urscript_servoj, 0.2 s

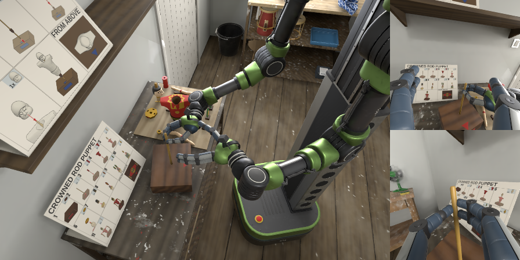R joints -5 4 66 98 -68 -22, 603 -12 1010, 85 52 0, 52 -85 0, 4, tips 0 -11 146, 12 10 146, -12 10 146. L joints 18 -11 113 87 -93 15, 518 130 1177, 82 -57 -9, -57 -82 0, 126, tips 0 75 145, 12 -74 147, -12 -74 147. Torso joints 794. Base. Camera 560 616 1877, -7 -60 -80, -99 15 -4
servoj([-0.0847, 0.0647, 1.1529, 1.7173, -1.1918, -0.3823]) # right
rq_move(247) # right
set_thumb([0.000, -0.011, 0.146]) # right
set_index([0.012, 0.010, 0.146]) # right
set_middle([-0.012, 0.010, 0.146]) # right
servoj([0.3077, -0.1912, 1.9779, 1.5136, -1.6273, 0.2695]) # left
rq_move(0) # left
set_thumb([0.000, 0.075, 0.145]) # left
set_index([0.012, -0.074, 0.147]) # left
set_middle([-0.012, -0.074, 0.147]) # left
set_torso([0.794])
set_base([0.000, 0.000, 0.0000])

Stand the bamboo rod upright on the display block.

servoj([-0.0846, 0.0650, 1.1508, 1.7156, -1.1915, -0.3804]) # right
rq_move(255) # right
set_thumb([0.000, -0.009, 0.145]) # right
set_index([0.012, 0.009, 0.145]) # right
set_middle([-0.012, 0.009, 0.145]) # right
servoj([0.3074, -0.1902, 1.9766, 1.5138, -1.6270, 0.2702]) # left
set_base([0.000, 0.000, 0.0003])
